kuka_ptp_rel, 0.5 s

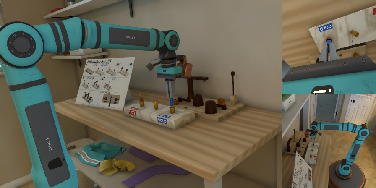R joints -1 -10 109 0 81 0, 555 5 121, -1 0 -100, -1 100 0, 7. Base. Camera -113 -763 382, 54 81 -23, 81 -58 -11

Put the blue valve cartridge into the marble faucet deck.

PTP_REL {A1 0.01, A2 0.04, A3 0.63, A4 0.00, A5 -0.67, A6 -0.01}
GRIP(0.0)
